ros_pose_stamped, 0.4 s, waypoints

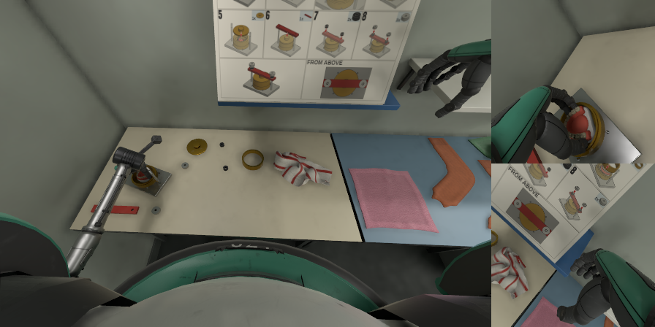R 419 -378 1193, 0 1 -100, 98 18 0, 65, tips 15 7 124, 21 86 126, 4 86 125, -13 87 122, -28 89 109. L 421 425 830, 0 1 -100, -52 -86 -1, 50, tips 15 -13 124, 24 -80 125, 6 -77 126, -10 -42 56, -22 -42 51. Base. Head 2 55. Camera 79 3 1431, 55 2 -83, 4 -100 0
right_pose: {position: {x: 0.4188, y: -0.3782, z: 1.1933}, orientation: {x: -0.642, y: -0.767, z: -0.004, w: 0.002}}
right_gripper: {position: 0.0646}
right_thumb: {thumb_x: 0.0149, thumb_y: 0.0067, thumb_z: 0.1242}
right_index: {index_x: 0.0209, index_y: 0.0863, index_z: 0.1255}
right_middle: {middle_x: 0.0038, middle_y: 0.0863, middle_z: 0.1254}
right_ring: {ring_x: -0.0128, ring_y: 0.0869, ring_z: 0.1217}
right_little: {little_x: -0.0277, little_y: 0.0887, little_z: 0.1094}
left_pose: {position: {x: 0.4209, y: 0.4248, z: 0.8300}, orientation: {x: -0.963, y: 0.269, z: -0.002, w: 0.004}}
left_gripper: {position: 0.0503}
left_thumb: {thumb_x: 0.0151, thumb_y: -0.0134, thumb_z: 0.1245}
left_index: {index_x: 0.0238, index_y: -0.0799, index_z: 0.1252}
left_middle: {middle_x: 0.0060, middle_y: -0.0775, middle_z: 0.1255}
left_ring: {ring_x: -0.0100, ring_y: -0.0421, ring_z: 0.0559}
left_little: {little_x: -0.0219, little_y: -0.0418, little_z: 0.0507}
base: {forward: 0.0000, left: 0.0000, turn_left: 0.000}
head: {pan: 0.038, tilt: 0.968}

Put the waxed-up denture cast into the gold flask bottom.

right_pose: {position: {x: 0.4186, y: -0.3784, z: 1.1932}, orientation: {x: -0.642, y: -0.767, z: -0.004, w: 0.002}}
right_thumb: {thumb_x: 0.0146, thumb_y: 0.0063, thumb_z: 0.1239}
right_index: {index_x: 0.0208, index_y: 0.0858, index_z: 0.1255}
right_middle: {middle_x: 0.0038, middle_y: 0.0860, middle_z: 0.1251}
right_ring: {ring_x: -0.0130, ring_y: 0.0874, ring_z: 0.1217}
right_little: {little_x: -0.0276, little_y: 0.0888, little_z: 0.1096}
left_pose: {position: {x: 0.4200, y: 0.4237, z: 0.8287}, orientation: {x: -0.963, y: 0.269, z: -0.001, w: 0.004}}
left_gripper: {position: 0.0511}
left_thumb: {thumb_x: 0.0151, thumb_y: -0.0125, thumb_z: 0.1245}
left_index: {index_x: 0.0239, index_y: -0.0810, index_z: 0.1253}
left_middle: {middle_x: 0.0060, middle_y: -0.0787, middle_z: 0.1256}
left_ring: {ring_x: -0.0104, ring_y: -0.0416, ring_z: 0.0565}
left_little: {little_x: -0.0216, little_y: -0.0418, little_z: 0.0506}
base: {forward: 0.0001, left: 0.0001, turn_left: 0.000}
